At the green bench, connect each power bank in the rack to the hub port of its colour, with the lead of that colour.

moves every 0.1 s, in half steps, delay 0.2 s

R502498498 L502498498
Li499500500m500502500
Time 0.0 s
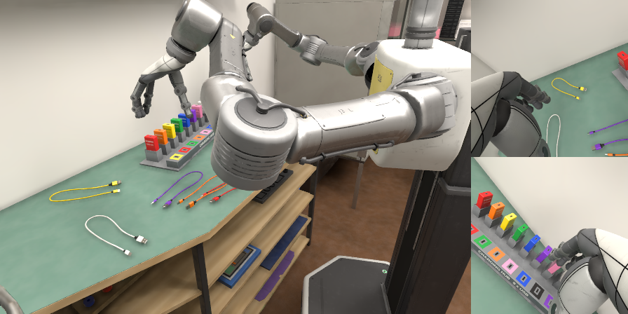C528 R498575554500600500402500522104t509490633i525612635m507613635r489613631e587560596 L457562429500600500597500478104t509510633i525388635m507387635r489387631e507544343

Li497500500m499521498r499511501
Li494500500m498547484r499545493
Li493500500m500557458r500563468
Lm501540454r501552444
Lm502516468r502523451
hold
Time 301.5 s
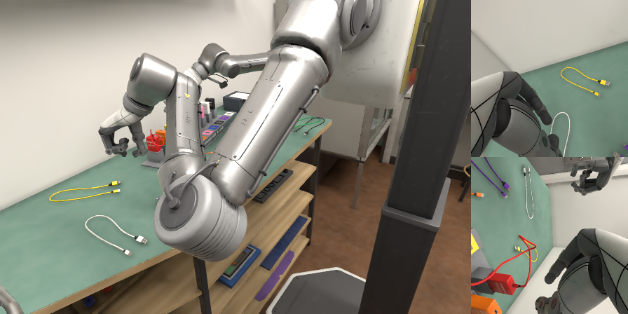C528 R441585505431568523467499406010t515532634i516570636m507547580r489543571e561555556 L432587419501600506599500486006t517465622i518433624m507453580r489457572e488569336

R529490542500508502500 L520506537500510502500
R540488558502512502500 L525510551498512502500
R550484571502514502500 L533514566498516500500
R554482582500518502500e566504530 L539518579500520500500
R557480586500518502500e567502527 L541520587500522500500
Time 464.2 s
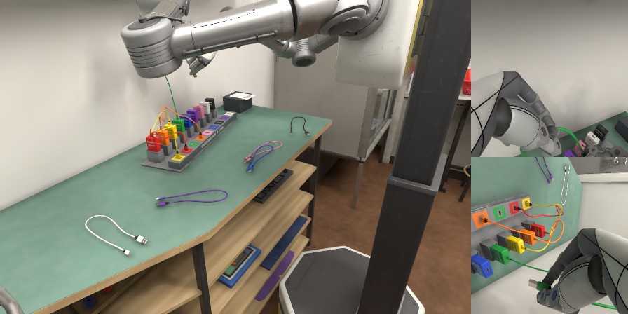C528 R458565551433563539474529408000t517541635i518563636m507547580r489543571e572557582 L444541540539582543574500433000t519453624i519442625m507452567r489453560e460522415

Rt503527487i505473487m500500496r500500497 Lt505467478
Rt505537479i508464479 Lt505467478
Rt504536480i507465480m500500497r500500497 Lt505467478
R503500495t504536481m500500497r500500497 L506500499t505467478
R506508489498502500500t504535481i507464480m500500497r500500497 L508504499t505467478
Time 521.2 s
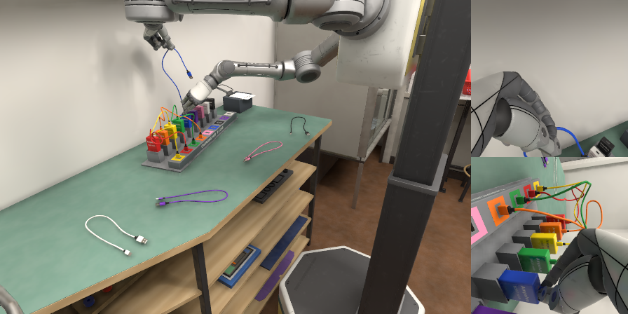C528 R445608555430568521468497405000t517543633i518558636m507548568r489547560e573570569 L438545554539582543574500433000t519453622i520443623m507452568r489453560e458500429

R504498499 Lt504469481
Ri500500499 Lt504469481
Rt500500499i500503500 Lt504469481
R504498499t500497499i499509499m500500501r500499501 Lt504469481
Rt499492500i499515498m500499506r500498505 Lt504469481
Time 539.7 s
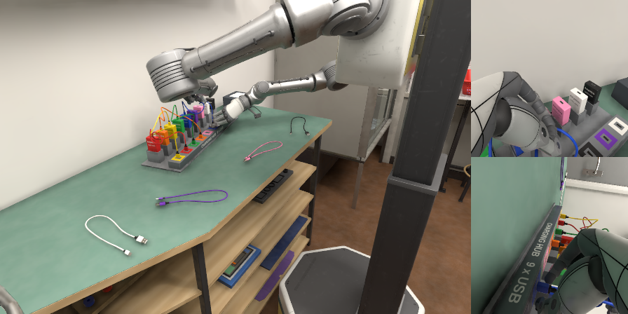C528 R473625559414547520473492404011t515531634i516570636m507547578r489543571e607582577 L463599556539582542574500433000t519453622i520442624m507452568r489453560e465541430

R502498498 Lt504469481
Lt504469481
Lt504469481
R504496497 Lt504472483i506526480
R512490496 Lt500489493i502511491m500501504r500502504
R521480492 Lt497515500i498487499m500501506r500501505
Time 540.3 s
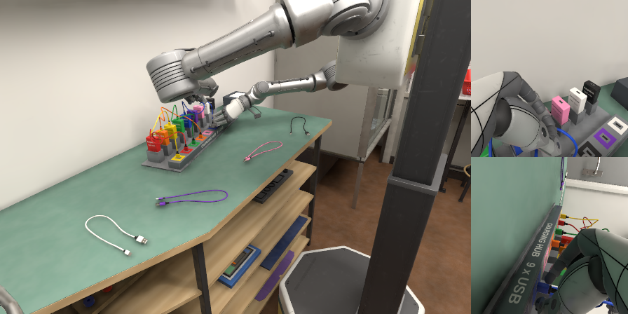C528 R473625559414547520473492404011t515531634i516570636m507547580r489543571e607582577 L463599556539582542574500433000t519453622i520442624m507452568r489453560e465542430

R531470491 Lt496524501i497475500m500501510r500503508
R539460492 Lt495530502i497472502r500502507
R540448497 Lt497519501i498484501m499500505r500501505
R540438508 Lt499507500i500496500r500500503
R537428516e532490519 Li500501500m500500501
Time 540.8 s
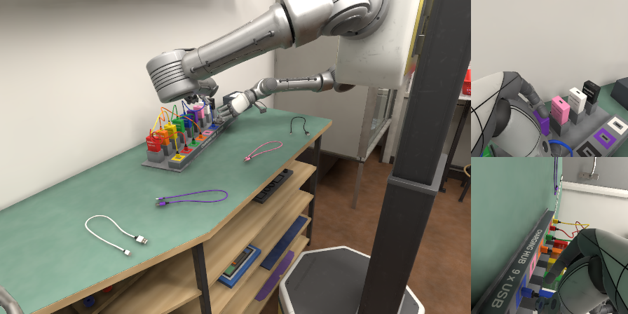C528 R479619558414548520473492404011t515531634i516570636m507547580r489543571e614584576 L463599556539582542574500433022t515475623i517420624m507453578r489457569e465542430

R532422523
R530422523
R528432522
R521450515
R511470508 Lt500502502i500498502
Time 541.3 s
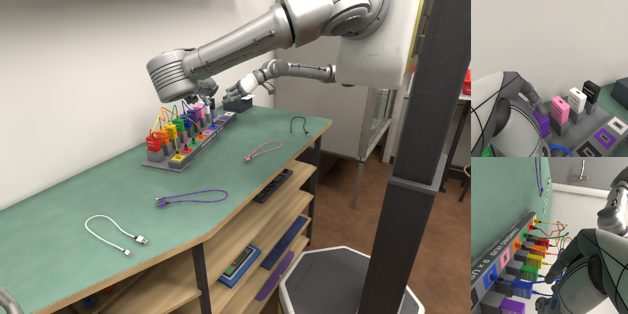C528 R489597563414547520473492404011t515531634i516570636m507547580r489543571e624581582 L463599556539582542574500433031t514482623i516416624m507453580r489457572e465542430

R505486503
R502496500
hold
L500494498
L497486492
L492474487
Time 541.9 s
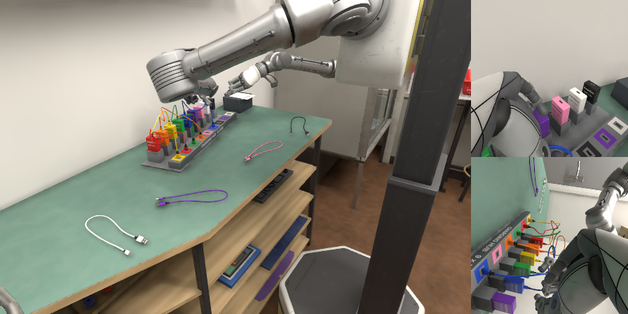C528 R491592565414548520473492404011t515531634i516570636m507547580r489543571e626577586 L463599556539582542574500433034t514484625i516414626m507453580r489457572e465542430

L487460482e486460490
L484444478e482446489
L485432480e482438487
L487430482
L491442485
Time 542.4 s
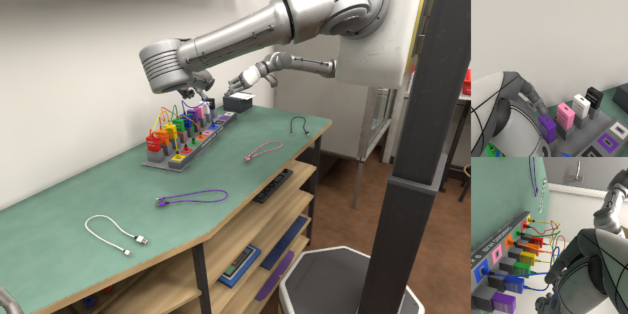C528 R491592565414547520473492404011t515531634i516570636m507547580r489543571e627577586 L460591553539582543574500433034t514484625i516414626m507453580r489457572e462534426

L496460490
L499480496
hold
hold
hold
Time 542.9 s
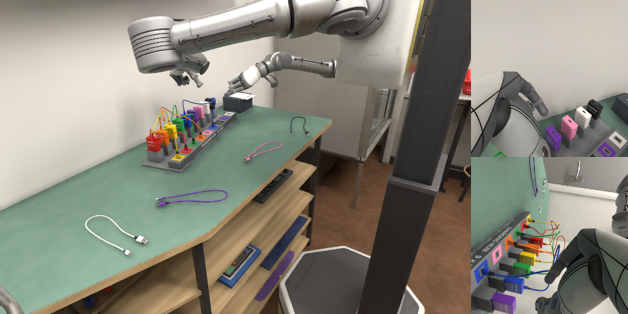C528 R491592565414547520473492404011t515531634i516570636m507547580r489543571e626577586 L457578550539582543574500433034t514484625i516414626m507453580r489457572e460523423

hold
hold
R506494509500504498500 L505492491t500499499i500501499
R512488522500510498500 L509484482t501495497i500505497
R520482537499516496500 L514472471t502492498i501508498
